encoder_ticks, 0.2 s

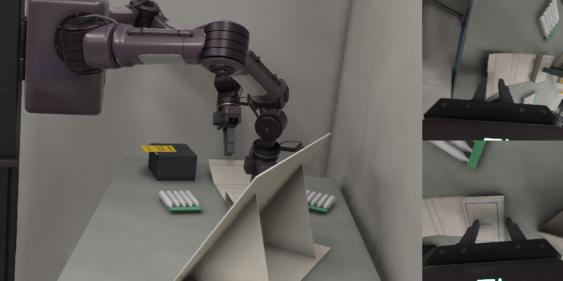R joints 101 34 -123 90 -54 14 -31, 521 -154 35, 1 18 -98, -4 -98 -18, 60. L joints 94 45 -111 86 -53 25 -47, 536 157 69, -2 -47 -88, -5 -88 47, 25. Torso joints 721. Base. Camera -76 -1720 617, 27 93 -26, 96 -26 10
3196,2438,647,3074,1434,2208,1699,60,3116,2564,790,3028,1440,2334,1509,25,721,0,0,2048

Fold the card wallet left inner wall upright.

3183,2420,640,3061,1433,2198,1706,60,3047,2588,798,2972,1513,2409,1455,25,720,0,0,2048
